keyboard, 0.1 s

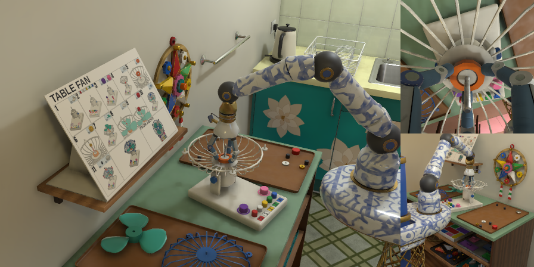R 108 832 1377, 0 100 1, 99 0 13, 46, tips 0 -31 146, 27 16 146, -27 16 146. Base. Camera 1007, 1 47 88, 100 -2 0

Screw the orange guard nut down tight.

> q1 x2 thumb 0 -3 1 index 3 3 1 middle -3 3 1
